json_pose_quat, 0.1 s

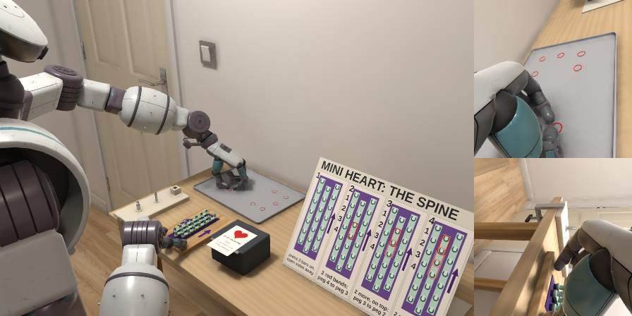R 463 191 29, 76 20 -62, -20 98 7, 43, tips 13 15 151, 21 103 153, 8 55 93. L 777 359 2, -5 -11 -99, -68 74 -5, 0, tips 24 -44 133, 27 -73 136, 9 -54 93. Camera 20 -893 832, 48 76 -44, 83 -55 -5
{"right": {"position": [0.463, 0.191, 0.029], "rotation": [0.431, -0.078, 0.896, 0.075], "gripper": 0.043, "thumb": [0.013, 0.015, 0.151], "index": [0.021, 0.103, 0.153], "middle": [0.008, 0.055, 0.093]}, "left": {"position": [0.777, 0.359, 0.002], "rotation": [0.044, 0.362, -0.930, 0.041], "gripper": 0.000, "thumb": [0.024, -0.044, 0.133], "index": [0.027, -0.073, 0.136], "middle": [0.009, -0.054, 0.093]}}

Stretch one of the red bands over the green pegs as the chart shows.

{"right": {"position": [0.464, 0.190, 0.013], "rotation": [0.419, -0.084, 0.902, 0.066], "gripper": 0.028, "thumb": [0.025, 0.018, 0.152], "index": [0.026, 0.097, 0.153], "middle": [0.009, 0.055, 0.093]}, "left": {"position": [0.778, 0.359, -0.001], "rotation": [0.045, 0.361, -0.930, 0.042], "gripper": 0.001, "thumb": [0.024, -0.045, 0.134], "index": [0.027, -0.071, 0.136]}}
